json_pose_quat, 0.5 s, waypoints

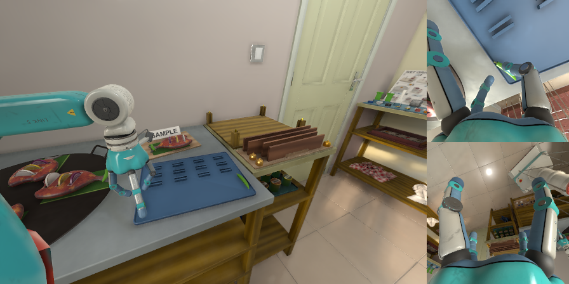R 301 -379 423, 0 0 -100, 0 100 0, 126, tips 0 -73 123, 72 0 123, 0 72 123, -72 0 123. L 251 400 46, 0 1 -100, 95 -32 0, 23, tips 0 18 124, 96 0 108, 0 -18 124, -96 0 108. Base. Head 40 27. Camera 146 59 332, 68 57 -45, 64 -77 0
{"right": {"position": [0.301, -0.379, 0.423], "rotation": [0.001, 0.000, -1.000, 0.000], "gripper": 0.126, "thumb": [0.000, -0.073, 0.123], "index": [0.072, 0.000, 0.123], "middle": [0.000, 0.072, 0.123], "ring": [-0.072, 0.000, 0.123]}, "left": {"position": [0.251, 0.400, 0.046], "rotation": [0.002, -0.811, -0.585, -0.002], "gripper": 0.023, "thumb": [0.000, 0.018, 0.124], "index": [0.096, 0.000, 0.108], "middle": [0.000, -0.018, 0.124], "ring": [-0.096, 0.000, 0.108]}, "base": [0.000, 0.000, 0.000], "head": [0.698, 0.471]}

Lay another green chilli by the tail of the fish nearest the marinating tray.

{"right": {"position": [0.301, -0.379, 0.424]}, "left": {"position": [0.247, 0.377, 0.046], "gripper": 0.014, "thumb": [0.000, 0.014, 0.123], "middle": [0.000, -0.013, 0.122], "ring": [-0.096, 0.000, 0.109]}}
